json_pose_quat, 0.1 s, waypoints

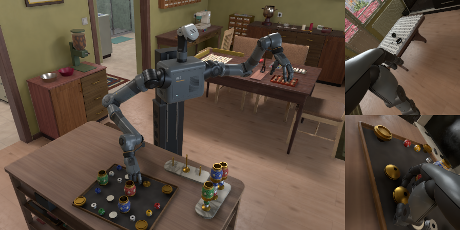R 405 -479 7, 2 1 -100, 98 -19 2, 20, tips 16 21 108, 26 70 109, 6 44 65, -13 41 58. L 422 462 445, 0 0 -100, -100 0 0, 96, tips 17 13 122, 29 -106 123, 6 -107 125, -18 -107 121. Camera 1442 -857 1020, -76 43 -49, 49 87 2
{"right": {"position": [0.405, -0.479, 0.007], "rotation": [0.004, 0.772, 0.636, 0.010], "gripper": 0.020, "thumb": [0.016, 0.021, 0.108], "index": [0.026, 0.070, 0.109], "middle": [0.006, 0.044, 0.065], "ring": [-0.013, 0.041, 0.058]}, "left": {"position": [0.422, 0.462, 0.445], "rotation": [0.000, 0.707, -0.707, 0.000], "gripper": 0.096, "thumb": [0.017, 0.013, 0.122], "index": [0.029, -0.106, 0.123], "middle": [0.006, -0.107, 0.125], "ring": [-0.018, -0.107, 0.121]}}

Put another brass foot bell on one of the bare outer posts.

{"right": {"position": [0.415, -0.466, 0.040], "rotation": [0.005, 0.772, 0.636, 0.010], "gripper": 0.005, "thumb": [0.018, 0.028, 0.106], "index": [0.025, 0.062, 0.107], "middle": [0.006, 0.045, 0.063], "ring": [-0.013, 0.041, 0.057]}, "left": {"position": [0.423, 0.462, 0.445], "rotation": [0.000, 0.708, -0.706, 0.000]}}
